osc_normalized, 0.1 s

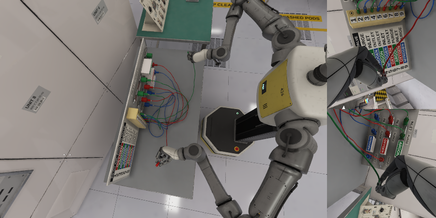R 534 -327 999, 53 -68 -50, 79 62 -1, 0, tips 17 39 133, 17 62 134, 7 48 68, -11 46 60. L 627 418 1007, 47 73 -50, -84 55 1, 1, tips 17 -38 134, 17 -61 136, 7 -49 68, -11 -47 60. Base. Camera 546 369 1877, 12 -29 -95, -98 -16 -7

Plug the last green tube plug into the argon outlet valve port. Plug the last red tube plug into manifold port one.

[0.065, 0.033, 0.073, 0.001, 0.012, 0.112, 1.00, 0.000, 0.000, 0.000, 0.000, 0.000, 0.000, 0.000, 0.000, 0.000, 0.000, 0.000, 0.000, 0.028, -0.097, 0.109, 0.007, 0.011, -0.098, 1.00, 0.000, 0.000, 0.000, 0.000, 0.000, 0.000, 0.000, 0.000, 0.000, 0.000, 0.000, 0.000, 0.000, 0.000, 0.000]
